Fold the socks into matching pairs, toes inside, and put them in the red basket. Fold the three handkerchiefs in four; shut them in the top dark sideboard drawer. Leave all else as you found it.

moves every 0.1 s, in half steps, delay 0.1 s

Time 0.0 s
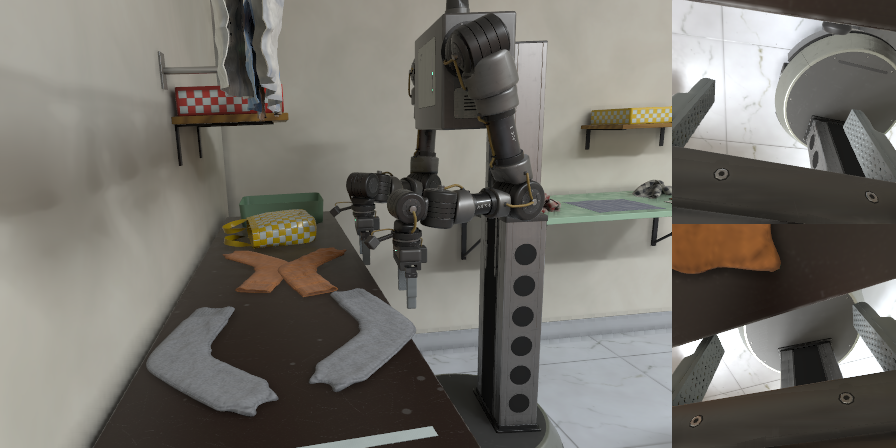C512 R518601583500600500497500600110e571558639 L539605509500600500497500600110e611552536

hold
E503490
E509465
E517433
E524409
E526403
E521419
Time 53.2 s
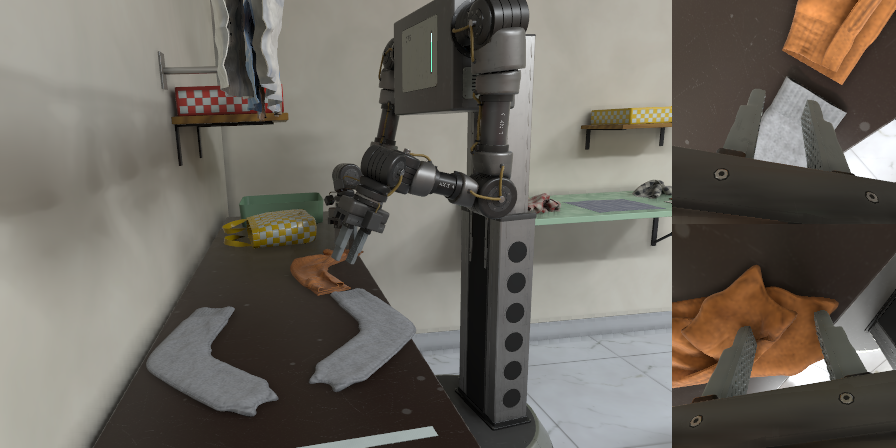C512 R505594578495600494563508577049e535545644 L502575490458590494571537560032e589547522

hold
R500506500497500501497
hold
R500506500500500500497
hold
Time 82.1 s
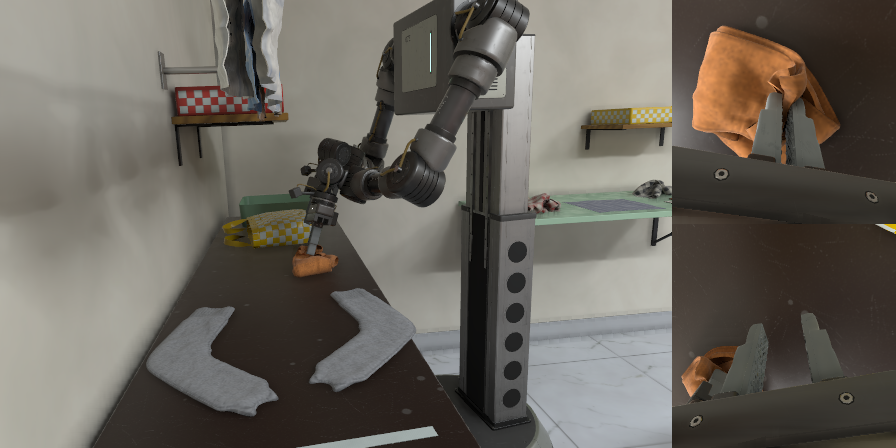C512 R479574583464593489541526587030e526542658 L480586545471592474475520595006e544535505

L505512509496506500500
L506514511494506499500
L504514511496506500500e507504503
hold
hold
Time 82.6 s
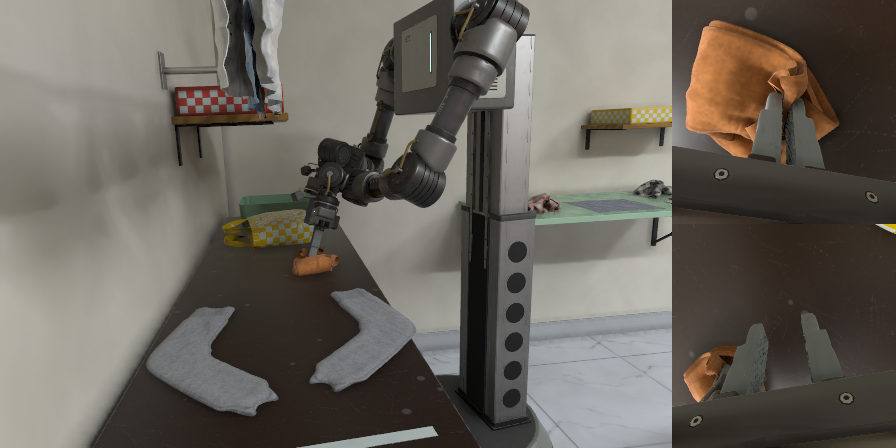C512 R479573583464593489541526587030e526542658 L481589547470591472479523595006e544535507

hold
hold
hold
L500500500500500500522
hold
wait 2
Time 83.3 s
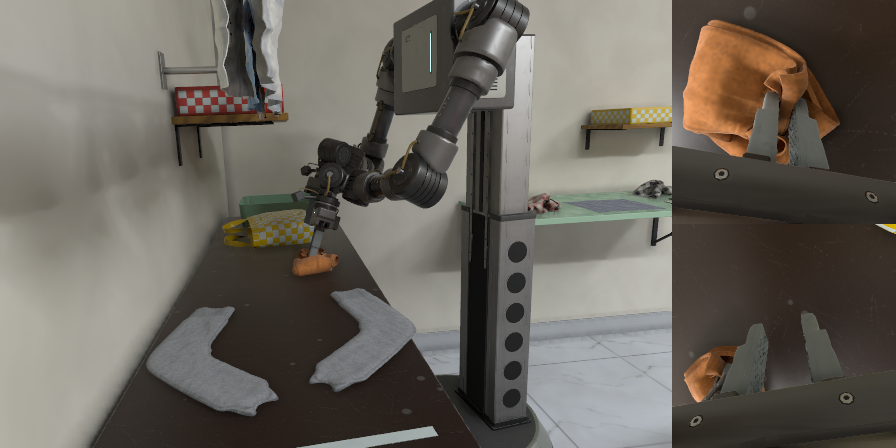C512 R479573583464593489541526587030e526542658 L481589547470591472480523595024e545536506

hold
hold
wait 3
L500486504503500499500
L501470507506502501500
L503454508510504502500
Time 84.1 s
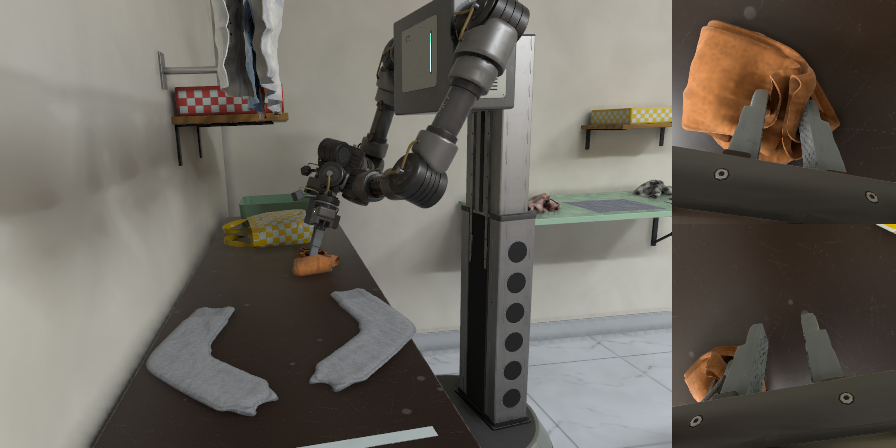C512 R479573583464593489541526587030e526542658 L481587547470591473480522595028e545536506

L506450502512504503500
L509452484512504503500
L513458464509504504500
L518466444509504504500
L518472434509504504500
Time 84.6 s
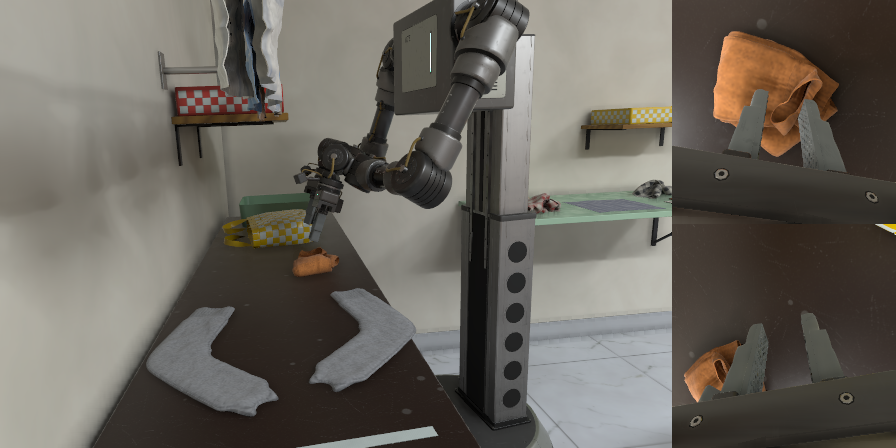C512 R479574583464593489541526587030e526542658 L483576544466592482483512598028e545534497

L519482432509504504500
L518486434507504503500
L516492437506502502500
L514496436
L514498438502500501500
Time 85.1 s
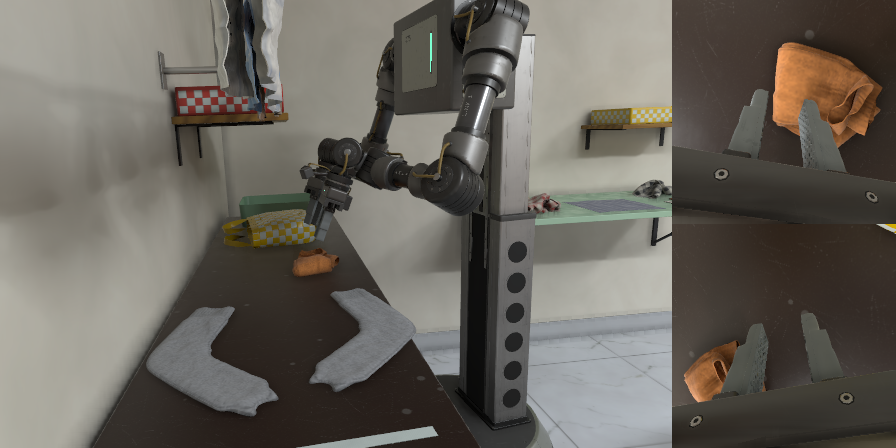C512 R479573583464593489541526587030e526542658 L488572526463593490485505599028e562537485

L516498437502502501500e550510491
L516498437504502502500e552514501
L514498436
L513498436504500502500
L513498436
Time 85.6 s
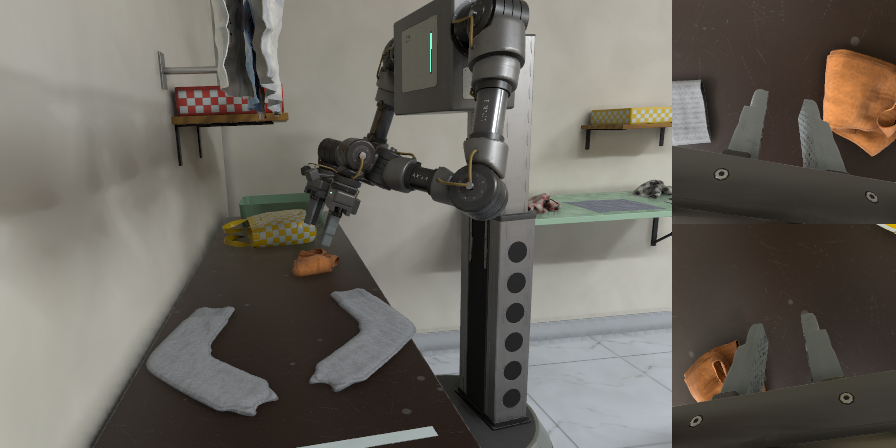C512 R479573583464593489541526587030e526542658 L492571510462592494487501599028e575541487

L513502445503500499500
L509502458
L505502478
hold
hold
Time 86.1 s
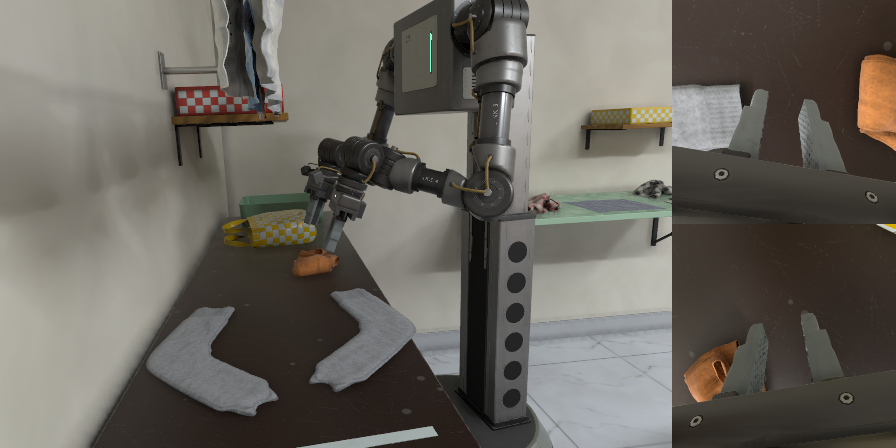C512 R479573583464593489541526587030e526542658 L494571501463593495487500599028e579543491

hold
Re512504497
Re528510490
Re539512486
R500500500e540512483
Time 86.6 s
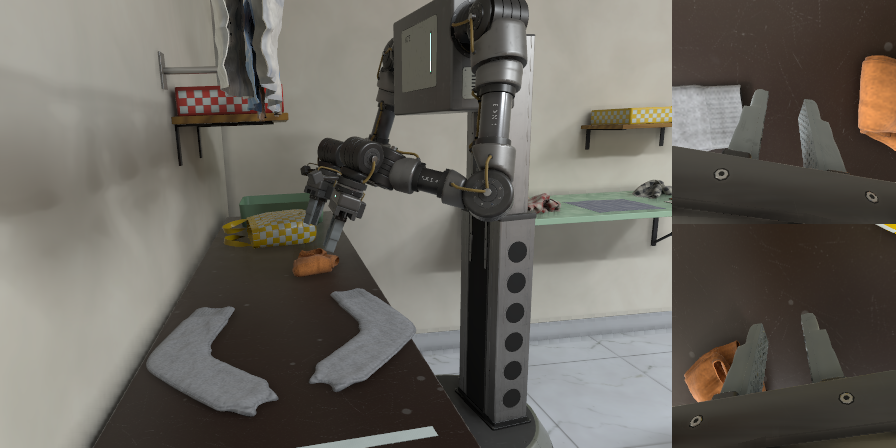C512 R479574583464593489541526587030e531543656 L494571501463593495487500599028e579543491

Re538512477
Re537512475 L500500500
Re536510472
Re533508469
Re530508465
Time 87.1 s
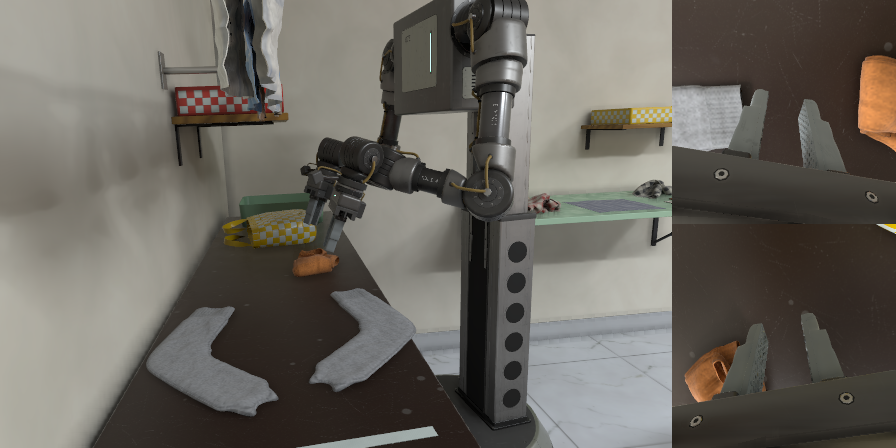C512 R479573583464593489541526587030e540546650 L494571501463593495487500599028e579543491

Re527506462
R500500500500500500540e526506461
R502498496502494501540e515502470
R503498493506486502540e506502481
R504496486507478503540e499500487
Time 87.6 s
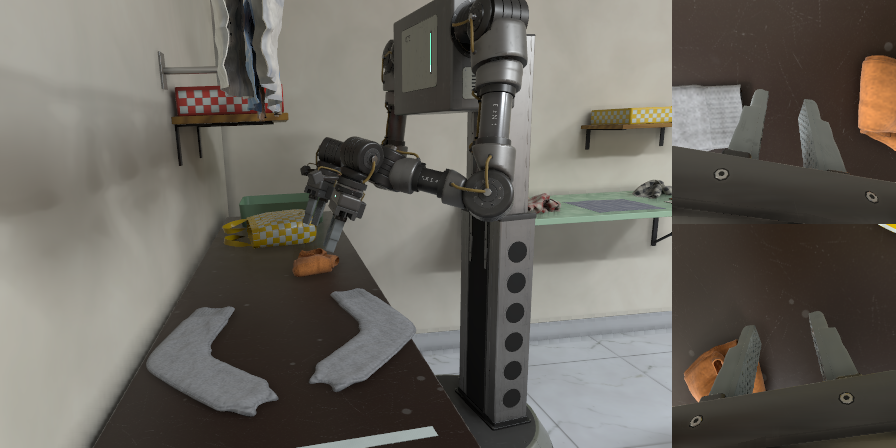C512 R479573582464593488537526589057e545547642 L494571501463593495487500599028e579543491

R505496483509472504540
R506496481509468504539
R507498479511466505500
R505498478509466504500
R505498478509466504500
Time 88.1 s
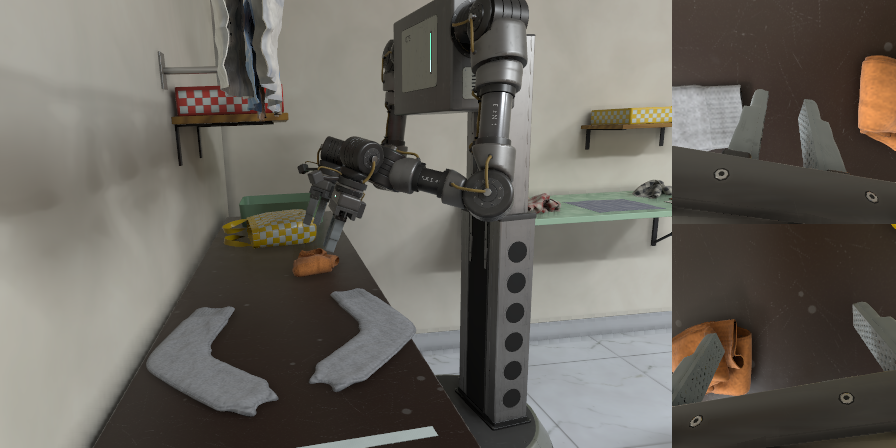C512 R481573577464592487511519598110e544547639 L494571501463593495487500599028e579543491

R502498479509468504500
R503498477511468505500
R503498477511468505500
R505498478510468502500
R505500478510466502500
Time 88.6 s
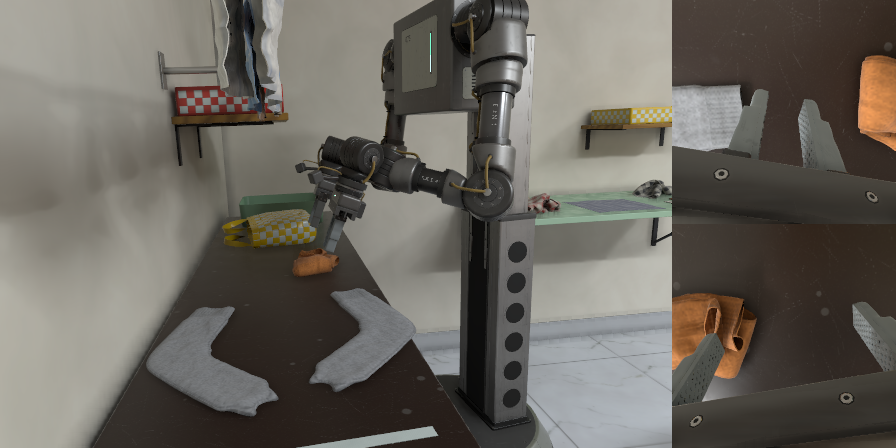C512 R482572572465592485486511598110e543546636 L494571501463593495487500599028e579543491

R506500476509466504500
R504500476511468505500
R502500475509468504500
R502500475507468505500
R502500475503466503500
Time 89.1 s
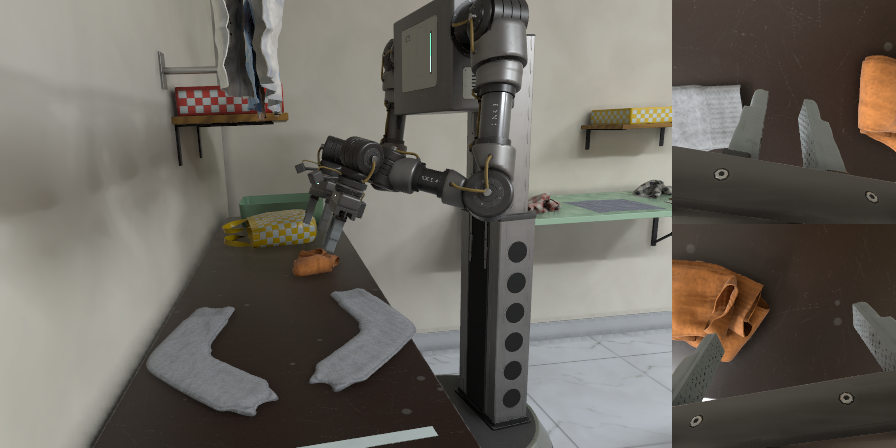C512 R483572566467593482456501590110e542546630 L494571501463593495487500599028e579543491

R503500473500466504500
R504502471497466503500
R502502470494466504500
R502504470495466502500
R500504470496466505500
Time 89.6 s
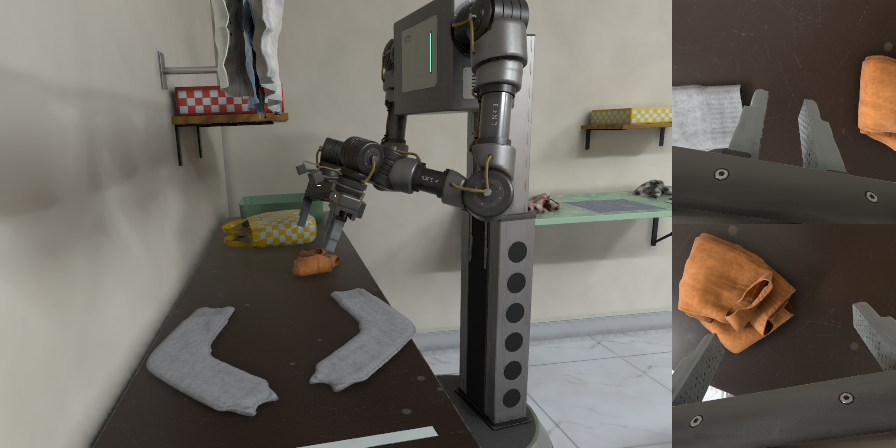C512 R483573559471591471431501573110e544545626 L494571501463593495487500599028e579543491

R498506469496466505500
R498506469496466505500e485494478
R499508467495466502500e480492476
R498508469495468502500e467490486
R497510471495466502500
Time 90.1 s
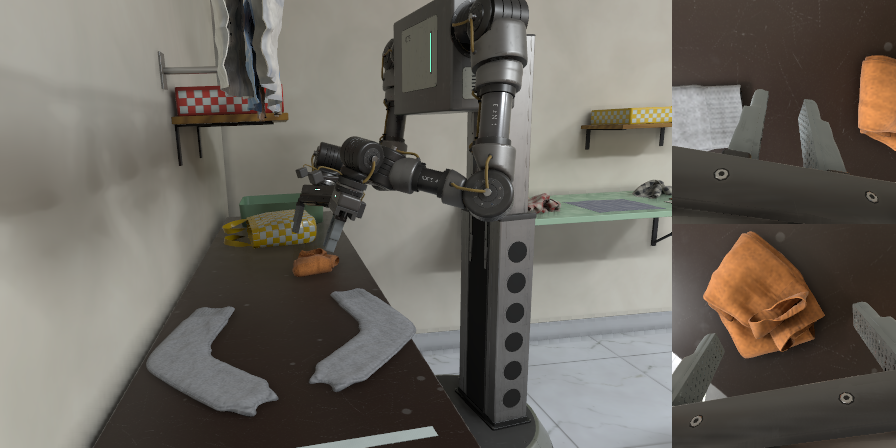C512 R483574551477589461415501552110e541544622 L494571501463593495487500599028e579543491

R497512471497466503500 L500500500
R498514469497466503500
R498512469497466503500
R500514470495466502500
R500520470497466501500
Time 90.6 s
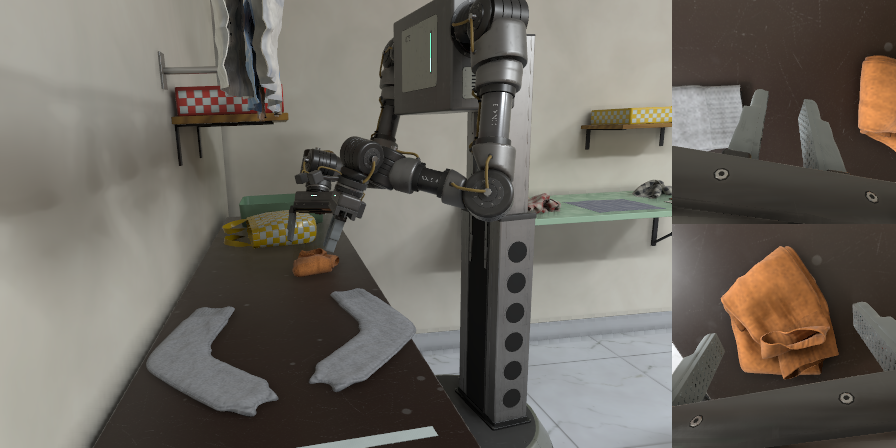C512 R483578543489587452402500522110e530541621 L494571501463593495487500599028e579543491

R497528471499466502500
R497528477500472500500
R498522484498480499500
R500510491498490499500
hold
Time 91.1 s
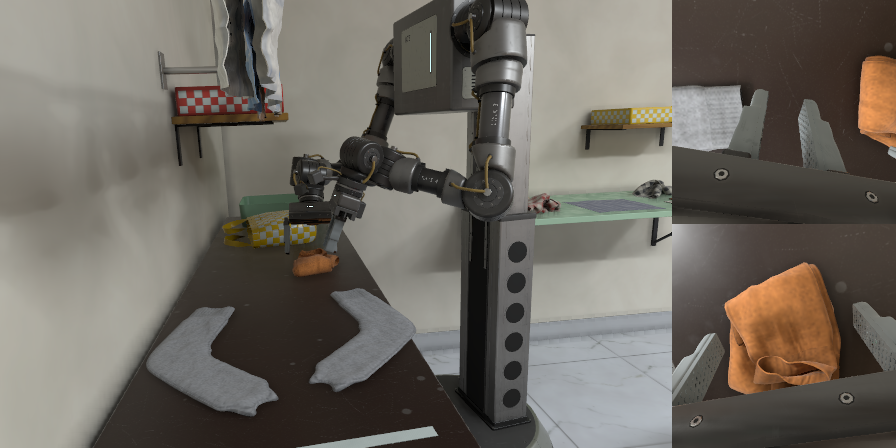C512 R482583538499587450400500502110e522539621 L494571501463593495487500599028e579543491

R500500500
hold
hold
R501504498
R501508498
R502514496
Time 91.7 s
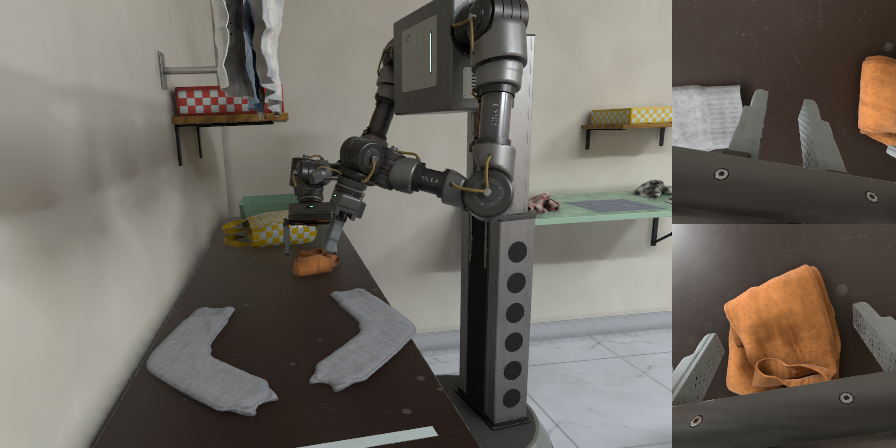C512 R482584537499587450400500501110e522539621 L494571501463593495487500599028e579543491

R501518494
R501520494
R499520493
R498516495
R500512496
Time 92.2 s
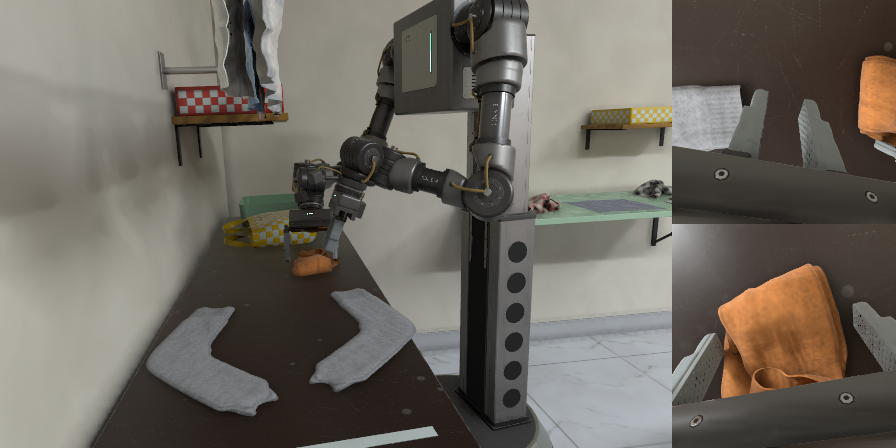C512 R482588536499587450400500501110e521539622 L494571501463593495487500599028e579543491

hold
hold
hold
R500502500
R500506500
R500510500
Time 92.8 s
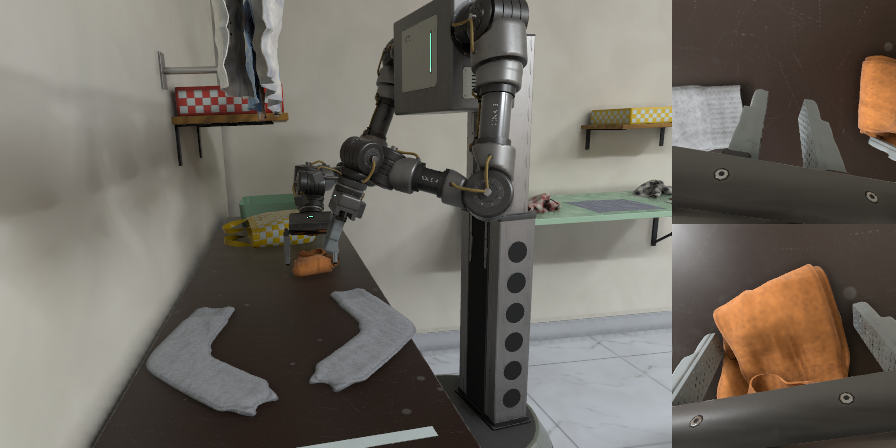C512 R482590535499587450400500501110e521539622 L494571501463593495487500599028e579543491

R499510502
R502512501
R502512501
R502510501
R499506502
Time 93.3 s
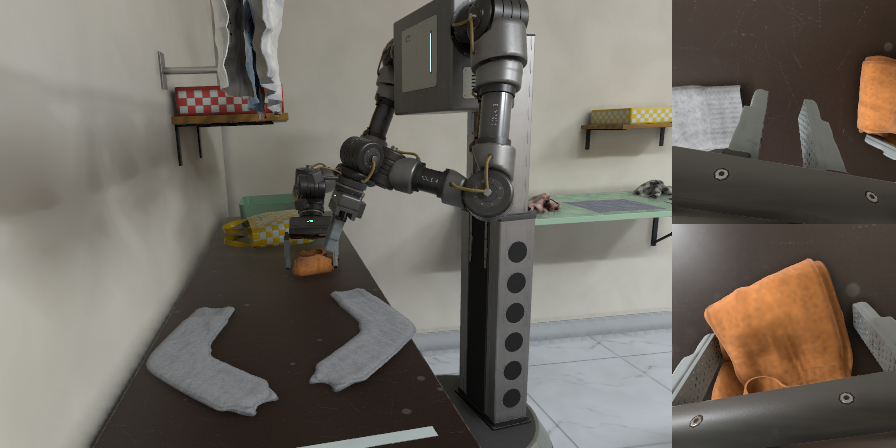C512 R482593536499587450400500501110e521539623 L494571501463593495487500599028e579543491

hold
hold
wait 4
R500500500500498500497
hold
R501500498500500500500
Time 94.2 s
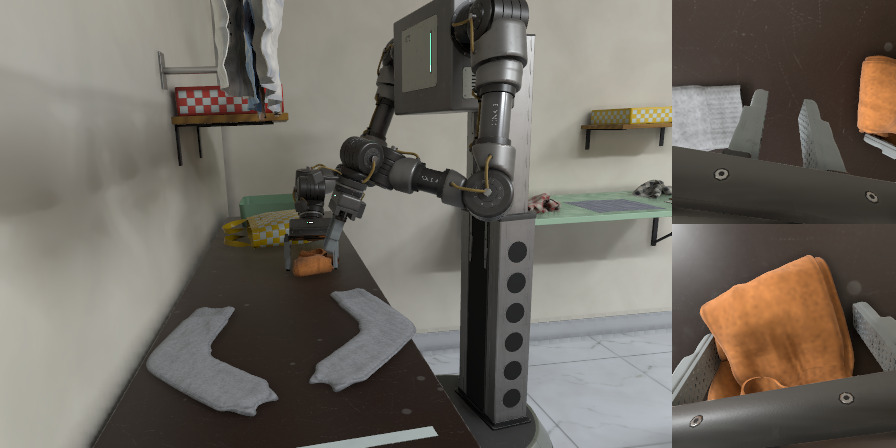C512 R482593536500587450400500501107e521539623 L494571501463593495487500599028e579543491

R501500498500500500497
hold
R500500500500500500497
hold
R501500503500500500497
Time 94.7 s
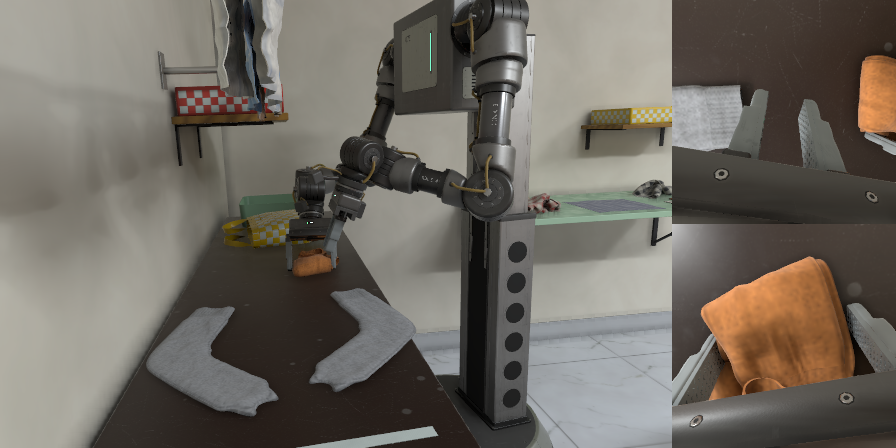C512 R482594535500587450400500501101e521539623 L494571501463593495487500599028e579543491

hold
R500500500500500500497
hold
R500500500500500500497
hold
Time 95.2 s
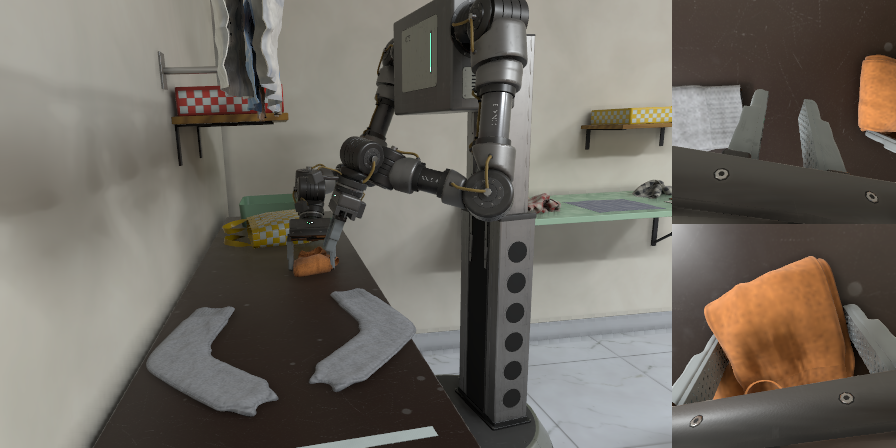C512 R482593535500587450400500501092e521539623 L494571501463593495487500599028e579543491

R500500500500500500497
hold
R500500500500500500497
hold
R500500500500500500497
